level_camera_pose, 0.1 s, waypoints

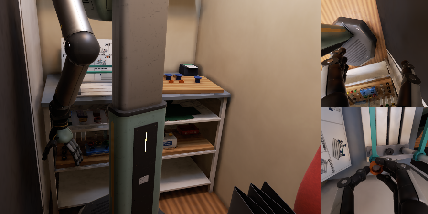R -498 300 1588, 2 100 -8, 33 -8 -94, 28, tips 0 -19 145, 23 10 143, 0 26 147, -23 11 145. L -380 630 984, -2 100 -2, -100 -1 5, 126, tips 0 76 145, 23 -74 147, 0 -74 147, -23 -74 147. Base. Camera 1301, 2 35 94, 100 -6 0
R376575647502600492533492406028t500500500i500500500m500500500r500500500 L405657496498600498400499505126t500500500i500500500m500500500r500500500 B500500500

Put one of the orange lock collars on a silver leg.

R375577647502600492533492406014t500517494m500474490r500499500 L405658496498600499400499505126 B500500501
